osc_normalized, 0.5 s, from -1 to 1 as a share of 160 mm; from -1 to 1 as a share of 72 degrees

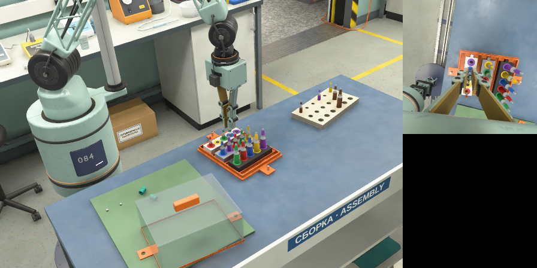R 423 442 89, 0 0 -100, 100 10 0, 11. Base. Camera 1498 -285 930, -72 41 -56, 54 83 -9

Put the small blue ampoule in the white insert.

[0.002, -0.008, -0.025, 0.000, 0.000, 0.000, 0.91, 0.000, 0.000, 0.000]
